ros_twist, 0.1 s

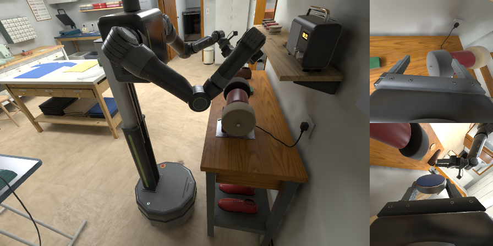R 547 68 1289, 1 86 -51, -69 38 61, 69. L 523 318 1176, 62 -43 -66, -32 -90 29, 110. Camera 460 -817 1553, -22 78 -59, 97 20 -9

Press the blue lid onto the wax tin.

right_twist: {linear: {x: -0.037, y: 0.023, z: -0.061}, angular: {x: 0.16, y: 0.86, z: -0.22}}
right_gripper: {position: 0.059}
left_twist: {linear: {x: -0.055, y: 0.143, z: -0.184}, angular: {x: 0.25, y: -0.05, z: 0.11}}
left_gripper: {position: 0.110}
